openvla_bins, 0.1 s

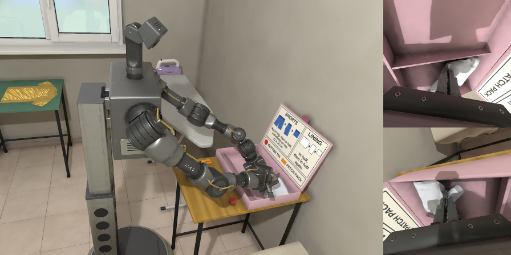R 405 328 1458, 34 57 75, -88 48 3, 4. L 379 279 1514, 45 83 33, 89 -46 -4, 3. Base. Camera 1049, 9 -84 -53

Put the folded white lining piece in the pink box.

125 130 128 127 126 131 15 124 130 128 127 126 131 0 128 128 128
